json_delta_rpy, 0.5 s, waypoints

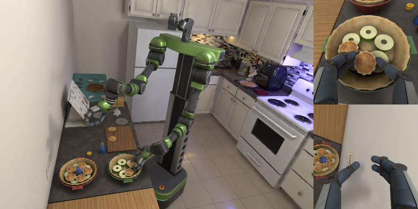R 865 50 1281, 88 1 -48, 48 -6 87, 26, tips 0 -22 145, 12 21 147, -12 21 146. L 624 174 912, 65 -28 -71, -50 -86 -12, 48, tips 0 33 146, 12 -30 147, -12 -34 147. Camera 1327 875 1916, -68 -56 -47, -68 72 13

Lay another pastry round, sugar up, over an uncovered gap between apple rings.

{"right": {"position": {"x": 0.1, "y": 0.0, "z": -0.1}, "thumb": {"thumb_x": 0.0, "thumb_y": -0.5, "thumb_z": 0.1}, "index": {"index_x": 0.0, "index_y": 0.6, "index_z": -0.2}, "middle": {"middle_x": 0.0, "middle_y": 0.1, "middle_z": -0.2}}, "left": {"position": {"x": 0.0, "y": 0.3, "z": -1.5}, "grip": 0.47, "thumb": {"thumb_x": 0.0, "thumb_y": 6.1, "thumb_z": 0.0}, "index": {"index_x": 0.0, "index_y": -6.8, "index_z": 0.0}, "middle": {"middle_x": 0.0, "middle_y": -4.7, "middle_z": 0.1}}}
